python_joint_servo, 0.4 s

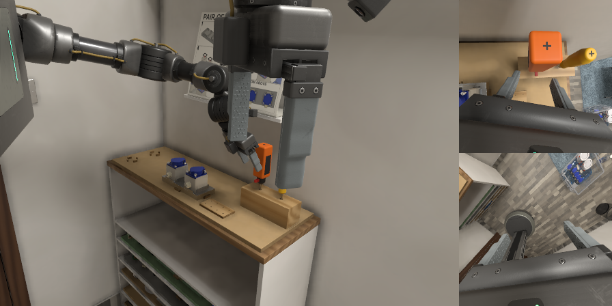R joints -27 136 36 114 -71 35 145, 441 -396 467, 0 0 -100, 0 -100 0, 110. L joints 78 21 -88 73 -69 -36 147, 698 197 187, 49 10 -87, 21 -98 0, 62. Torso joints 916. Base. Camera 316 -661 570, 32 88 -35, 95 -32 5
right.servo_j([-0.479, 2.368, 0.634, 1.990, -1.244, 0.617, 2.534])
right.gripper.move(0.110)
left.servo_j([1.363, 0.359, -1.532, 1.268, -1.199, -0.632, 2.568])
left.gripper.move(0.062)
torso.move(0.916)
base.move(0.000, 0.000, 0.000)

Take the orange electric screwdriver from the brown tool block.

right.servo_j([-0.481, 2.367, 0.633, 1.987, -1.244, 0.617, 2.531])
left.servo_j([1.369, 0.286, -1.532, 1.079, -1.177, -0.625, 2.553])
